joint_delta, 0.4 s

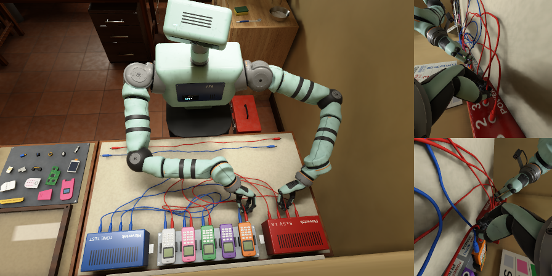R joints 78 18 -64 89 50 -62 4, 548 143 48, 68 -1 -73, 1 100 -1, 0, tips 13 30 104, 20 40 105, 5 46 106. L joints 37 80 -33 106 115 -40 -77, 547 299 49, 68 0 -73, 1 100 0, 0, tips 13 -32 104, 19 -41 105, 5 -45 106. Torso joints 201. Base. Camera 725 -48 892, -51 7 -86, 8 100 4

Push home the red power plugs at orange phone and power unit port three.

R503500500483507515484499t501517494i498495498m499491496 L512485494480502489496500t500494498i499502499m500505498 B500500500
